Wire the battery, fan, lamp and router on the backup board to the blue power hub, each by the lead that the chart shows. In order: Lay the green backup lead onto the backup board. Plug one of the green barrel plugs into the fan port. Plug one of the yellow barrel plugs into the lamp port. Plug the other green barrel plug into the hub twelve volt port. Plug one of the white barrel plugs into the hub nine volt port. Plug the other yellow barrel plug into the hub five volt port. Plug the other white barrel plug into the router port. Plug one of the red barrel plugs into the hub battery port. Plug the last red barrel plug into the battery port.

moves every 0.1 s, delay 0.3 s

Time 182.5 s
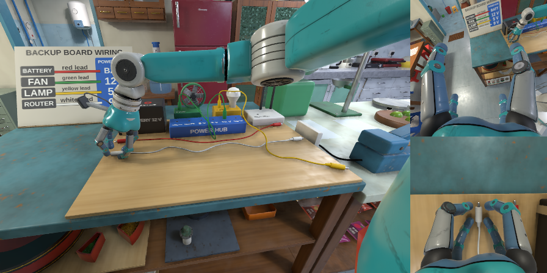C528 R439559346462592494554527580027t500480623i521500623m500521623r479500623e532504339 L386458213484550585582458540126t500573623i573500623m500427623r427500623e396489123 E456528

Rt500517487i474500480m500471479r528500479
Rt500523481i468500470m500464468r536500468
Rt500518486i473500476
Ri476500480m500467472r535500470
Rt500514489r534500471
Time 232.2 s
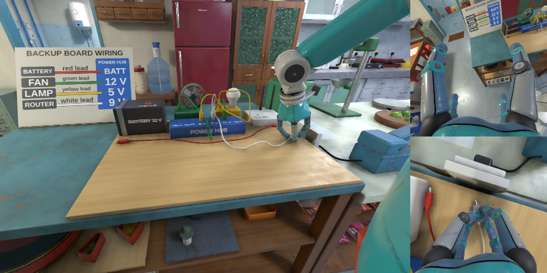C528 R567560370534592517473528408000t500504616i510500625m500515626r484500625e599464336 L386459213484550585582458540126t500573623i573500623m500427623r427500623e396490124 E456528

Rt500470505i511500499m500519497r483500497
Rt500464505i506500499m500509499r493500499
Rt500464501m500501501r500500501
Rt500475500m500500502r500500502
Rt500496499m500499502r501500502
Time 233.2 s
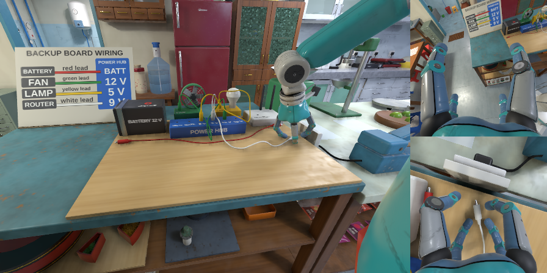C528 R567560370534592517472527408056t500455623i524500623m500524622r475500622e599464336 L386459213484550585582458540126t500573623i573500623m500427623r427500623e396490123 E456528

Rt500512500
Rt500508497i487500495m500489496r512500496
Rt500518492i472500485m500473486r527500486
Rt500524486i464500475m500465476r535500476
Rt500517492i474500484m500474484r526500484
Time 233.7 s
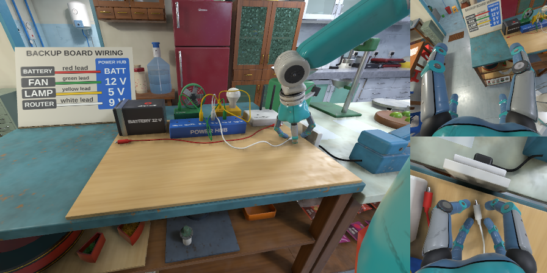C528 R567561370534592517472527408036t500473623i524500623m500523622r477500622e599464336 L386459213484550585582458540126t500573623i573500623m500427623r427500623e396490123 E456528

Rt500489507i524500512m500516507r483500507
Rt500486509i524500513m500520508r479500508
R500498500m500522507r477500507
R500497500i513500504m500511502r490500502
R499497499m500507502r493500502
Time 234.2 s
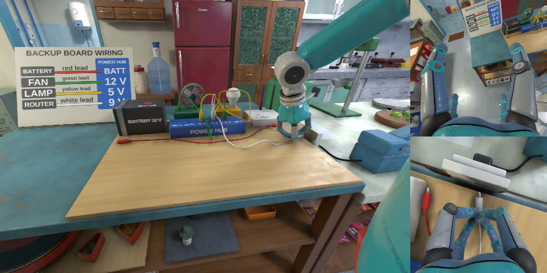C528 R567561370535592517472527408014t500485619i505500616m500512620r488500620e599465336 L386459213484550585582458540126t500573623i573500623m500427623r427500623e396490123 E456528

R499495499i502500500m500505501r496500501
R499493499
R499492499m500499500r501500500
R499494499m500496499r503500499
R500496500r504500499
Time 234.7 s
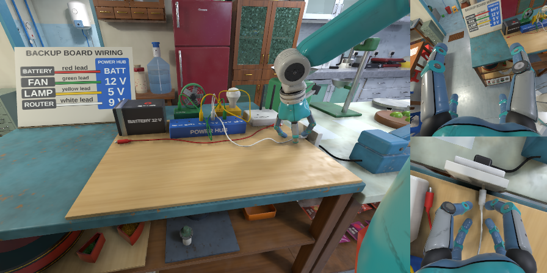C528 R567559369535592517473527408037t500476623i524500623m500527624r473500624e599464335 L386459213484550585582458540126t500573623i573500623m500427623r427500623e396490123 E456528

hold
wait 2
R501500500t500502499i499500499m500498499r502500499
R504500500500502500500t500509496i488500495m500487495r513500495
R507501501500504500500t500504500i497500500m500497500r503500500
R509502502500505501500t500508497i489500496m500489496r511500496
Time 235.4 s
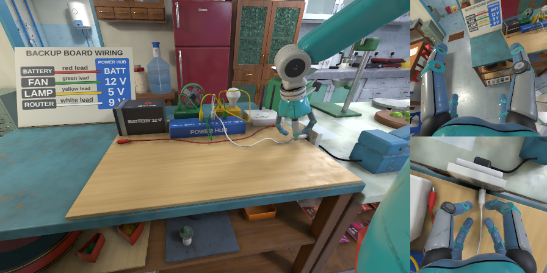C528 R566557369535592517473527408034t500476623i524500623m500524623r476500623e600463335 L386459213484550585582458540126t500573623i573500623m500427623r427500623e396490123 E456528

R509504501500504501500t500516492i478500488m500478487r522500487
R507504500500503500500t500501500i498500500m500498500r502500500
R504503500t500493504i508500505m500508505r492500505
R501502500500501500500r487500507
hold
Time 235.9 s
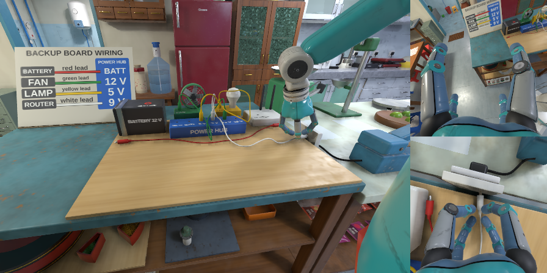C528 R570559370535593515467527410011t500487619i512500618m500511619r489500619e600463334 L386459213484550585582458540126t500573623i573500623m500427623r427500623e396490123 E456528

hold
hold
Rt500506500i495500500m500495500r505500500
Rr505500500
Rt500506500i494500500m500494500r505500500
Rt500506500i494500500m500494500r505500500
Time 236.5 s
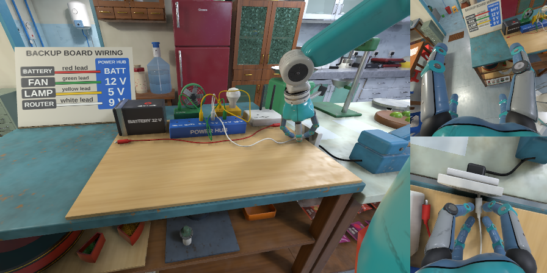C528 R571560370535593514465527410025t500480623i519500623m500519623r481500623e600463335 L386459213484550585582458540126t500573623i573500623m500427623r427500623e396490123 E456528

Rt500506500i494500500m500494500r505500500
Rt500506500i494500500m500494500r505500500
Rt500506499i494500499m500494499r506500499
Rt500501499i499500499m500498499r506500499
Rt500502498i496500498m500497498r502500499
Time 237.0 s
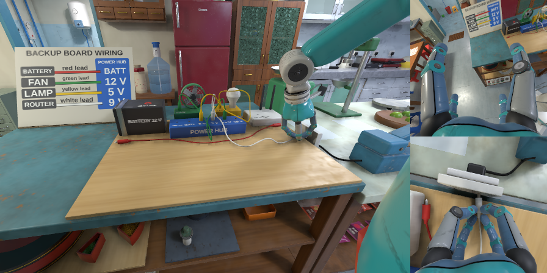C528 R571560370535593514465527410009t500489624i512500624m500512624r487500623e600463335 L386459213484550585582458540126t500573623i573500623m500427623r427500623e396490123 E456528

Rt500506497i490500495m500491495r507500496
Rt500508496i488500494m500488494r510500494
Rt500507497i489500495m500489495r509500495
Ri490500495
Rt500507496i489500494m500488493r511500494
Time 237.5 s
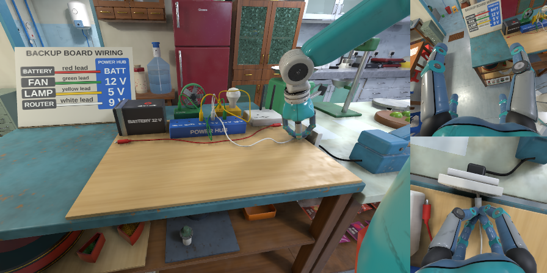C528 R571560370535592514465527410003t500492623i509500623m500509624r490500623e600463335 L386459213484550585582458540126t500573623i573500623m500427623r427500623e396490123 E456528

Rt500508496i488500493m500486492r512500493
Rt500508495i486500492m500485491r514500492
Rt500509495i485500491m500484490r515500491
Rt500510494i484500491m500483489r516500490
Ri484500490m500482488r517500489
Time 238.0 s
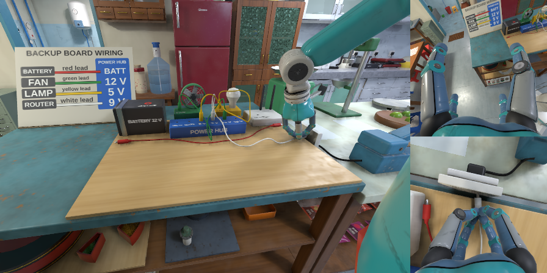C528 R571560370535592514465527410001t500494623i507500623m500509624r490500623e600463335 L386459213484550585582458540126t500573623i573500623m500427623r427500623e396490123 E456528

hold
hold
hold
R499500499
R495499498
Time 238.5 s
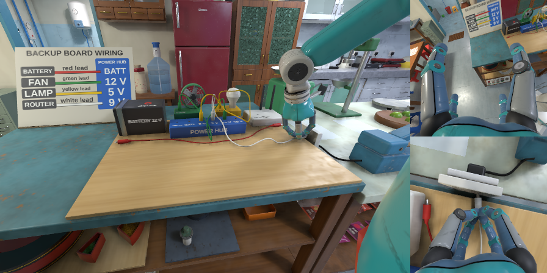C528 R571560370536592514465527410000t500495622i507500622m500509624r490500623e600463335 L386459213484550585582458540126t500573623i573500623m500427623r427500623e396490123 E456528

R491498497
R488498495
R486499494t500506496i489500494m500487492r512500493
R484500493
R486499494
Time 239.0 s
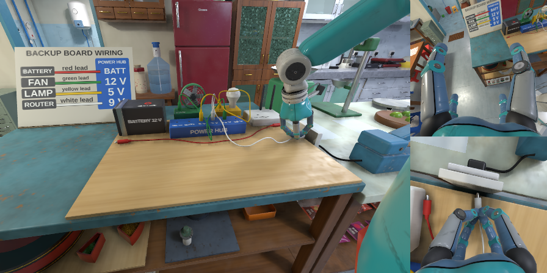C528 R568559369535592514465527410000t500495622i506500622m500509624r490500623e600464335 L386459213484550585582458540126t500573623i573500623m500427623r427500623e396490123 E456528

R490499496
R495500498
R498500499
Rt500507496i488500493m500486491r513500492
Rt500508495i487500492m500484490r515500491
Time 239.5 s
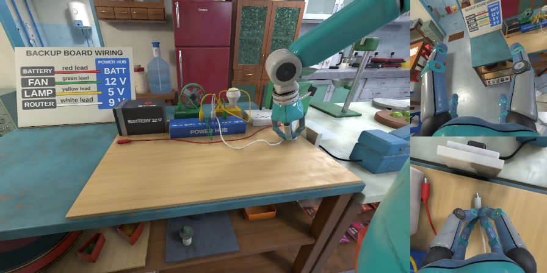C528 R561560366535592514465527410001t500495622i507500622m500509624r490500623e597466337 L386459213484550585582458540126t500573623i573500623m500427623r427500623e396490123 E456528

Rt500509495i485500491m500483489r516500490
Rm500482489
Rt500503497i492500494m500490493r510500493
Rt500491500i506500499m500504498r496500498
Rt500483501i516500500m500514499r487500499
Rt500483502i516500502m500516500r485500501
Ri513500502
Rm500507501r494500501
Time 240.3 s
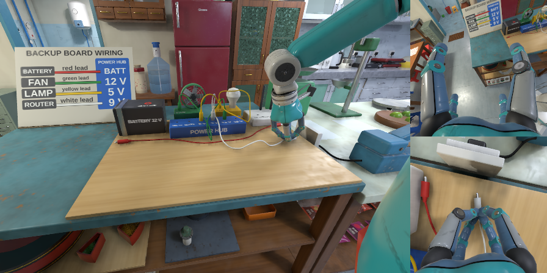C528 R561560366535592514465527410002t500493621i507500622m500509623r490500622e596466337 L386459213484550585582458540126t500573623i573500623m500427623r427500623e396490123 E456528

hold
hold
hold
hold
hold
R500498500
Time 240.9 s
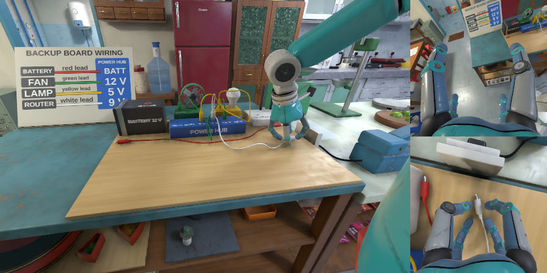C528 R561560366535593514465527410034t500476623i524500623m500524623r476500623e597466337 L386459213484550585582458540126t500573623i573500623m500427623r427500623e396490123 E456528

R501497500
R502497500
R504496501
R506496502
R506496502
R506496501
R505496501
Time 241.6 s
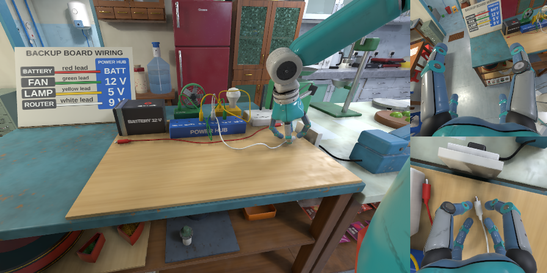C528 R562559367535592514465527410034t500476623i524500623m500524623r476500623e597466337 L386459213484550585582458540126t500573623i573500623m500427623r427500623e396490123 E456528

R503497501
hold
hold
hold
R500500500500497500500
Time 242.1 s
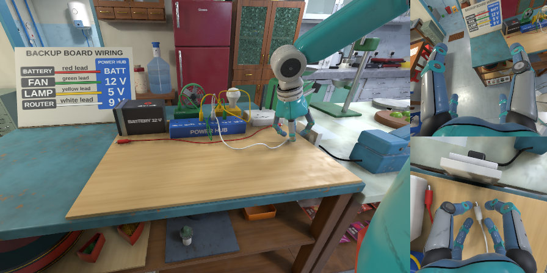C528 R564557367535593514465527410034t500476623i524500623m500524623r476500623e599464336 L386459213484550585582458540126t500573623i573500623m500427623r427500623e396490123 E456528

R500501500500493500500
R501502499500489500500
R501503500500487500500
R501504500500490499500
R500504499500494500500
R500503499500497500500
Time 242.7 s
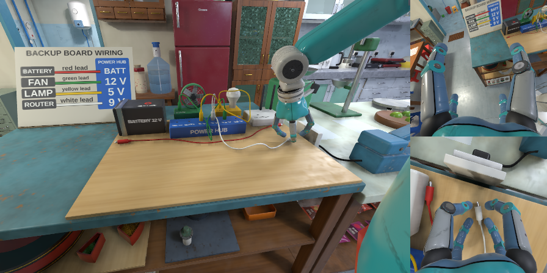C528 R564558368534593518474527407034t500476623i524500623m500524623r476500623e599464335 L386459213484550585582458540126t500573623i573500623m500427623r427500623e396490123 E456528

R500502500
hold
hold
hold
Rt500509500i491500500m500493501r507500501
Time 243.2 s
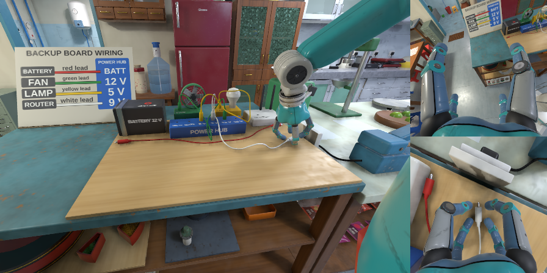C528 R564560368532592521484527405034t500476623i524500623m500523623r477500623e599464335 L386459213484550585582458540126t500573623i573500623m500427623r427500623e396490123 E456528

R501501500t500513500i488500500m500489501r511500501
Rt500513500i487500500m500489501r511500501
R501501500t500504498i494500498m500495498r505500498
Rt500509493i484500490m500484490r516500490
Rt500516487i475500480m500473479r528500479
Rt500521484i470500473m500467472r534500472
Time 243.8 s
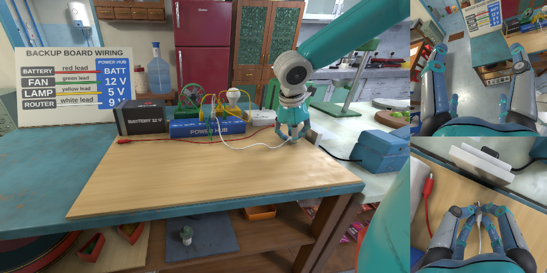C528 R564560368532592521484527405014t500488624i513500624m500516624r484500624e599465335 L386459213484550585582458540126t500573623i573500623m500427623r427500623e396490123 E456528

Rt500517487i473500477m500469475r533500473
Rt500512491i479500483m500472478r531500475
Rt500512491i478500483m500471477r531500475
Rt500513491i478500482m500470476r532500474
Rt500514490i477500481m500469475r533500473
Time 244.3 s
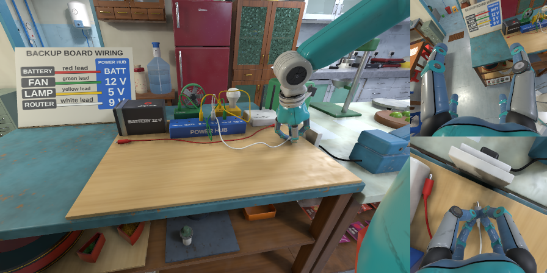C528 R564561368532592521484527405004t500495617i505500617m500513621r486500622e599465335 L386459213484550585582458540126t500573623i573500623m500427623r427500623e396490123 E456528

Rt500505501i495500501m500469474
Rt500500504i496500501
Rt500500505i496500501
Rt500502504i497500502
Rt500506502i496500501
Ri492500499
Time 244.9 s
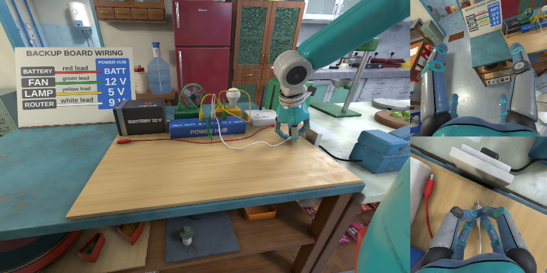C528 R564560368533592522484528405004t500495619i507500620m500513621r486500622e599464335 L386459213484550585582458540126t500573623i573500623m500427623r427500623e396490124 E456528

hold
Rt500500497i496500498
Rt500498496i494500496
Rt500494497i493500495
Rt500499495i489500494
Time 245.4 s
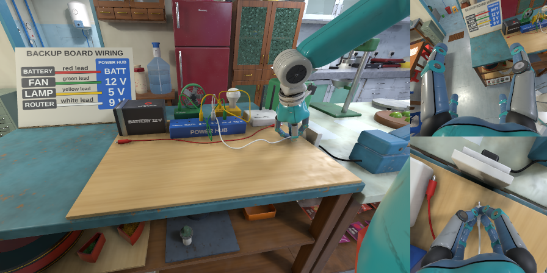C528 R564559368533592522484528405005t500495625i508500624m500513622r487500622e599464335 L386459213484550585582458540126t500573623i573500623m500427623r427500623e396490124 E456528

Rt500502497i486500492
Rt500504500
hold
R500502500
R500500500t500502503i495500499
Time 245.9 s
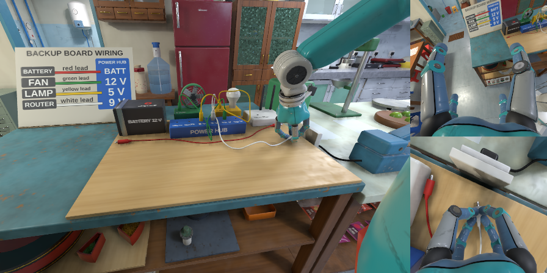C528 R565560368533592522484528405007t500492619i509500623m500513622r487500622e599464335 L386459213484550585582458540126t500573623i573500623m500427623r427500623e396490124 E456528

R500497500t500503503i492500498
R499492500500501502500t500507501i490500497
R499488502500503503500t500505501i493500497
R499485504501505505500t500505499i496500498
R498485506502508508500t500504497
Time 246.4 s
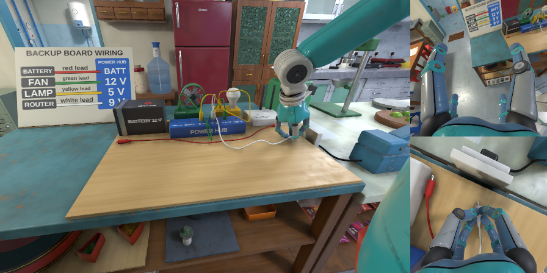C528 R565559368532592521484527405005t500494623i508500624m500513622r487500622e600464335 L386459213484550585582458540126t500573623i573500623m500427623r427500623e396490123 E456528

R497487508503511510500
R496489509504512512500
R496490509504512512500
R497491509504513512500
R497491509504513513500
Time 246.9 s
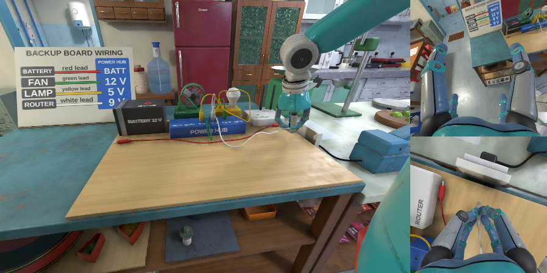C528 R563553370524595520470527409005t500495624i509500625m500513622r487500622e602459332 L386459213484550585582458540126t500573623i573500623m500427623r427500623e396490123 E456528

R496491509504513513500
R496491509504513512500
R496492509504513512500
R497492509504512513500
R497493509504512513500
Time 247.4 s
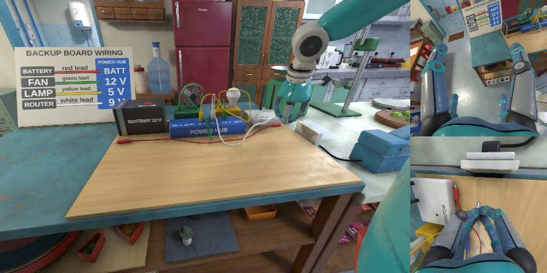C528 R560549376507597524443523421005t500495623i509500625m500513622r487500622e605454328 L386459213484550585582458540126t500573623i573500623m500427623r427500623e396490123 E456528

R497493509504513512500
R496493509503513512500
R496494509503512513500
R496494508504512513500
R496494508504513512500
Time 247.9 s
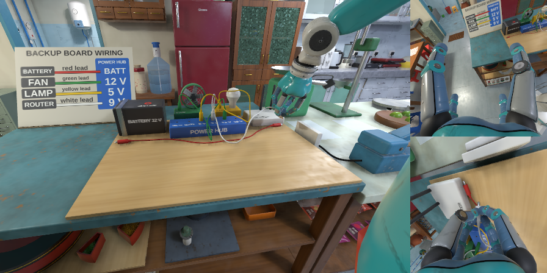C528 R558545381491595531421512440005t500495623i509500625m500513622r487500622e607451326 L386459213484550585582458540126t500573623i573500623m500427623r427500623e396490123 E456528

R496495508504513512500
R496495509504513512500
R496495509504513512500
R496496509504513513500
R495496508504513513500
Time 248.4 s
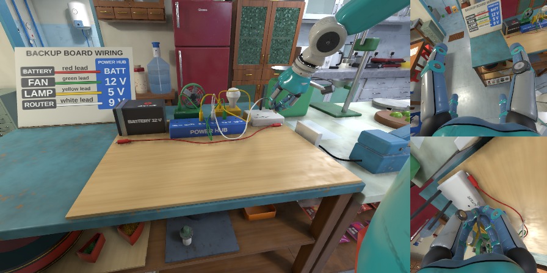C528 R555542386478588541408495461005t500495623i509500625m500513622r487500622e608450324 L386459213484550585582458540126t500573623i573500623m500427623r427500623e396490123 E456528

R495497508504513512500
R496497508504513512500
R496497509503513513500
R496498509503513513500
R496498509504513512500
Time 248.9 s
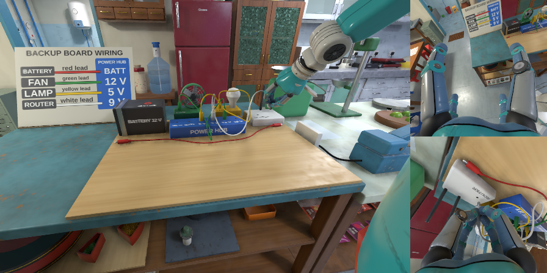C528 R552540391471579554404476483005t500495623i509500625m500513622r487500622e608451324 L386459213484550585582458540126t500573623i573500623m500427623r427500623e396490123 E456528

R495498509504513512500
R495498508504513513500
R495499508504511512500
R496503506503510510500
R498507505502507507500
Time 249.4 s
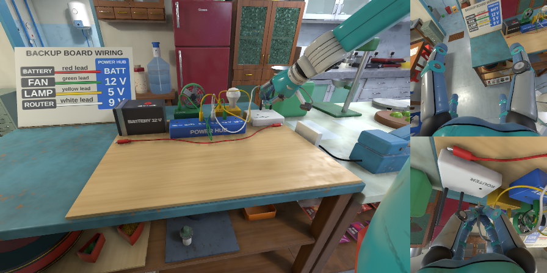C528 R550540397468568566411455504005t500495623i509500625m500513622r487500622e607454326 L386459213484550585582458540126t500573623i573500623m500427623r427500623e396490123 E456528

R499510503501504504500
R500511501
R500511500
R500508500
R500504500
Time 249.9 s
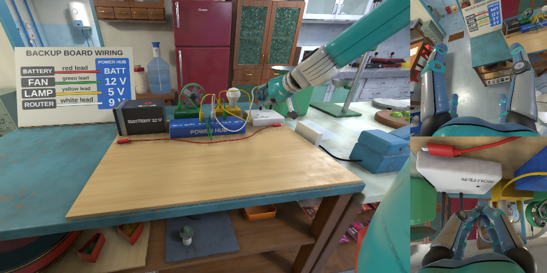C528 R548543400469559574421441514005t500495623i509500625m500513622r487500622e606459329 L386459213484550585582458540126t500573623i573500623m500427623r427500623e396490123 E456528

hold
hold
R500499499
hold
hold
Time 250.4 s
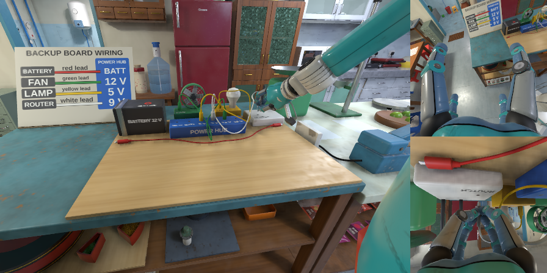C528 R548547400469559575421440515005t500495623i509500625m500513622r487500622e605462331 L386459213484550585582458540126t500573623i573500623m500427623r427500623e396490123 E456528

R500501500501501499500
R500502500501501498500
R500504500501500497500
R500506500501500497500
R500507500
R501506500
R500503500
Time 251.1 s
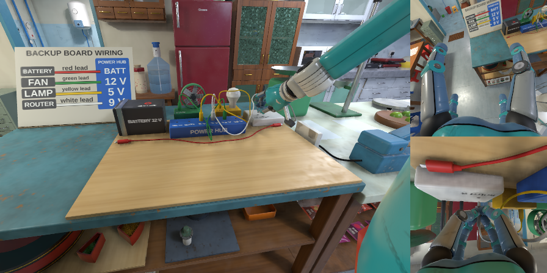C528 R548549400472559576419443514005t500495623i509500625m500513622r487500622e605463331 L386459213484550585582458540126t500573623i573500623m500427623r427500623e396490123 E456528

R500503500
Re497499502
hold
hold
hold
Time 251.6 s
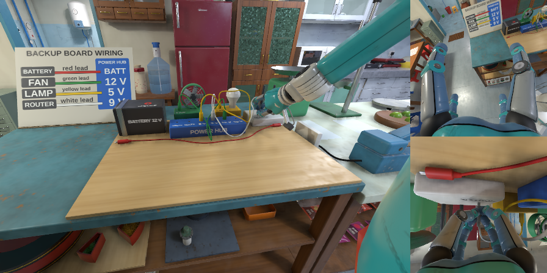C528 R548551400472559576419443514005t500495623i509500624m500513622r487500622e604466332 L386459213484550585582458540126t500573623i573500623m500427623r427500623e396490123 E456528

R500505500500500499500
R500509500
R500512500
R500512500499500499500
R500512500
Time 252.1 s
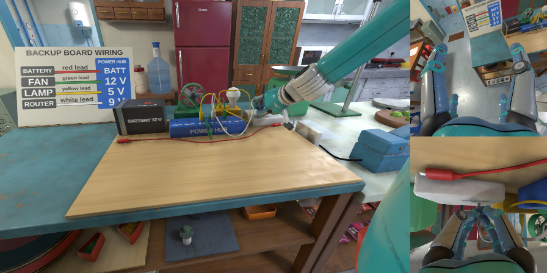C528 R548551401473558577418444514005t500495623i509500624m500513622r487500622e603465333 L386458213484550585582458540126t500573623i573500623m500427623r427500623e396489124 E456528

hold
hold
R500507500
R500504500
R500501500
R500499500
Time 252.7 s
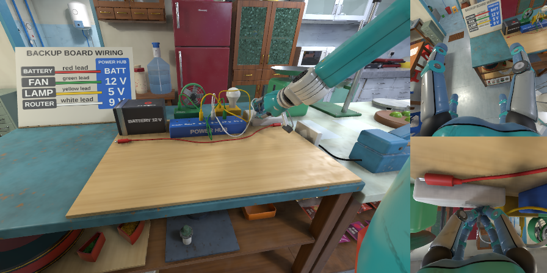C528 R548552401473558577418444513005t500496623i509500624m500514622r487500622e602467334 L386458213484550585582458540126t500573623i573500623m500427623r427500623e396490124 E456528

R500497500
hold
hold
hold
hold
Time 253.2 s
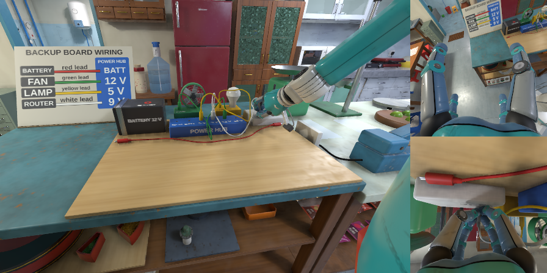C528 R548552400473559576418445514005t500495623i509500624m500513622r487500622e603466333 L386458213484550585582458540126t500573623i573500623m500427623r427500623e396489123 E456528

Rt500500499i498500499m500482489r519500489
R500497500t500501500i499500500m500499500r501500500
Rt500498500i502500500m500501500r499500500
Rt500497500i503500500m500503500r497500500
Rt500496500i504500499m500503499r497500499
Rt500489500i509500499m500508500r492500500
Rt500484500i513500499m500516500r484500500
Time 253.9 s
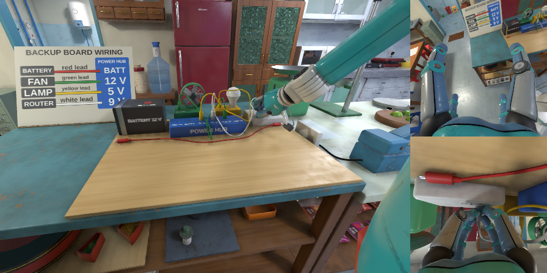C528 R548552400473559576418445514008t500494623i510500625m500515623r485500623e603465333 L386458213484550585582458540126t500573623i573500623m500427623r427500623e396489123 E456528

Rm500516501r484500501
Ri509500500m500507501r493500501
Ri509500501m500499501r501500501
R500501498t500498500i509500501m500494500r506500500
Ri506500501
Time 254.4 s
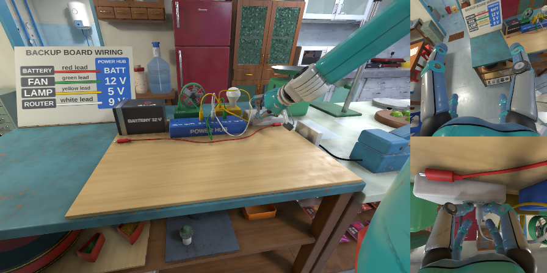C528 R548551401474559576418445514037t500479623i518500622m500529623r470500623e603465333 L386458213484550585582458540126t500573623i573500623m500427623r427500623e396489123 E456528

R500501497t500503500i498500500m500496499r504500499
R501500496t500507498i493500498m500493497r508500497
R502499493t500509497i489500497m500490496r510500496
R503497491t500497501i506500502m500500501r500500501
R504496488t500494502
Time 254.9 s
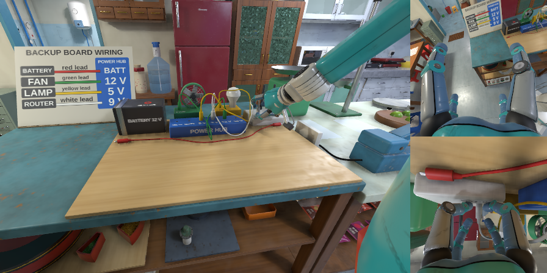C528 R548551400473559576418445514033t500478623i519500622m500524623r475500623e603465333 L386458213484550585582458540126t500573623i573500623m500427623r427500623e396489123 E456528

R506494484i510500503
R508493481
R509491478r499500500
R507491480
R505493485
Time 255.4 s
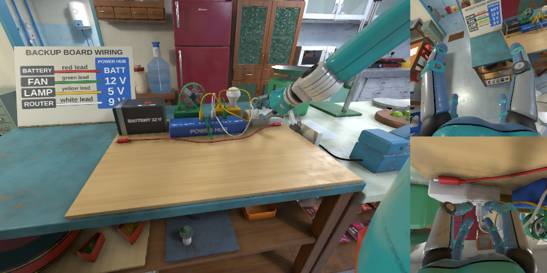C528 R550549394474559576418445514032t500477623i523500623m500523623r477500623e605462331 L386458213484550585582458540126t500573623i573500623m500427623r427500623e396489123 E456528

R503496491
hold
hold
hold
hold
